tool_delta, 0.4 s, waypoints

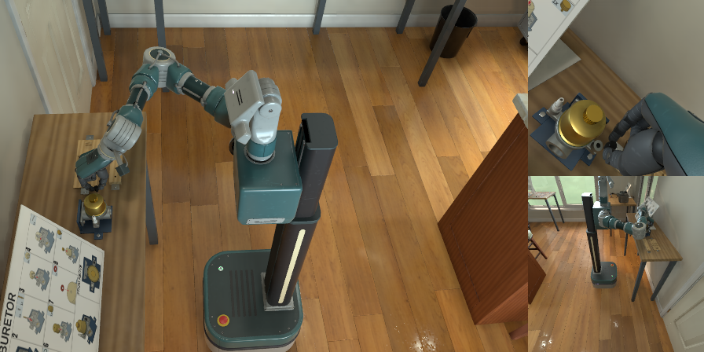R -365 1233 825, 0 100 0, -96 0 -29, 1, tips 15 35 125, 16 58 125, 7 44 66, -10 41 59, -21 41 53. Base. Camera 2193, 8 81 59, 100 -9 0

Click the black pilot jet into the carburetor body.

R506503507500501500499t500507498i501494498m500500500r500500500l500500500 B500500500
